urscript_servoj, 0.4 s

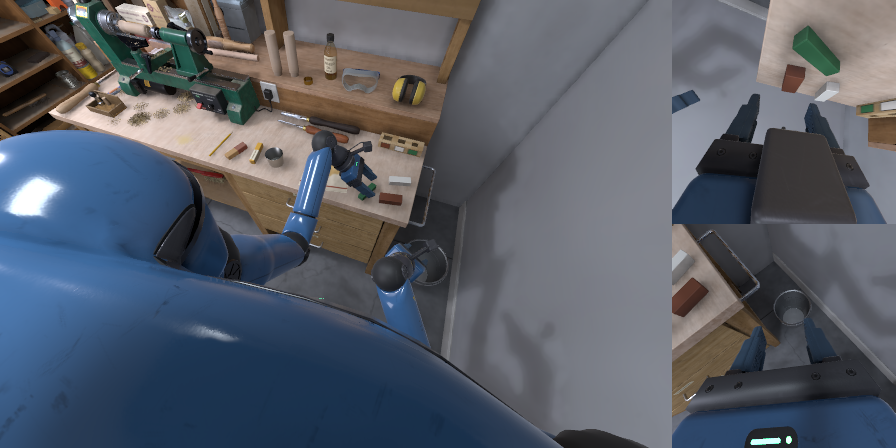R joints -48 -9 128 -43 -98 -124, 411 -73 260, 65 -28 -71, -39 -92 0, 54. L joints 10 20 96 46 -104 114, 581 145 281, 21 -68 -71, 95 30 0, 66. Torso joints 630. Base. Camera 88 30 902, 43 22 -88, 46 -89 0
servoj([-0.8334, -0.1512, 2.2356, -0.7418, -1.7184, -2.1591]) # right
rq_move(108) # right
servoj([0.1745, 0.3528, 1.6808, 0.8080, -1.8079, 1.9949]) # left
rq_move(76) # left
set_torso([0.630])
set_base([0.000, 0.000, 0.0000])

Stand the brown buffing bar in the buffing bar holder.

servoj([0.0933, 0.3925, 1.5592, 0.7678, -1.6884, 1.9891]) # left
